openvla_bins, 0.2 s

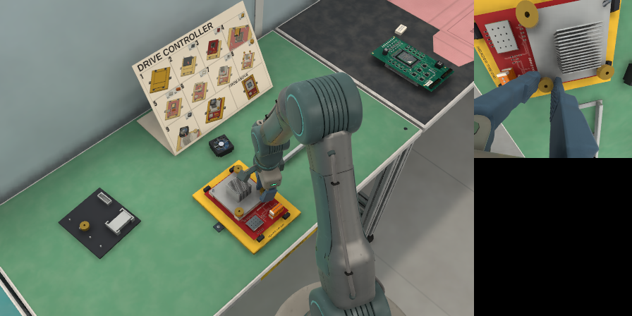R 71 81 1471, -3 51 86, -27 -83 49, 24. Base. Camera 1273, 1 -60 -80

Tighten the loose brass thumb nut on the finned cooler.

130 129 128 129 153 163 0 128 128 128
